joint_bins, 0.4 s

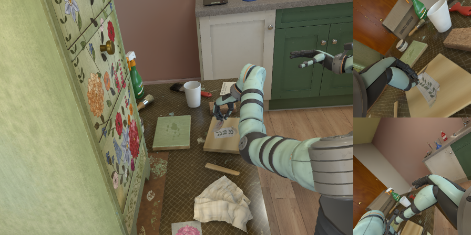R joints 21 34 -2 140 35 -65 130, 512 -179 1033, 59 80 -8, 81 -59 -2, 81, tips 13 -10 103, 18 89 104, 3 90 105. L joints 70 4 -29 64 43 -133 126, 632 49 845, 1 2 -100, -73 -68 -2, 0, tips 14 -35 103, 18 -46 104, 4 -48 104. Torso joints 186. Camera -107 667 1517, 72 -41 -56, -56 -82 -12

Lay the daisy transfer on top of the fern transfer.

128 128 128 128 128 128 128 255 128 128 128 128 128 128 128 128 128 118 124 117 125 118 142 131 0 128 128 128 128 128 128 128 128 128 128
